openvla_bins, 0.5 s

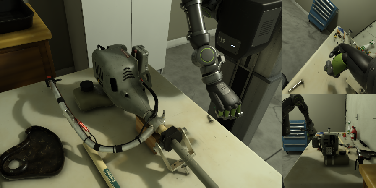R 286 71 784, 9 79 60, 54 47 -70, 7, tips 19 35 97, 21 65 97, 6 50 70, -12 46 64, -26 43 58. Camera 639, 3 -78 -62

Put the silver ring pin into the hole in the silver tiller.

143 123 175 150 52 60 27 128 128 128 128 128 128 128 128 128 128 128 128 128 128 128
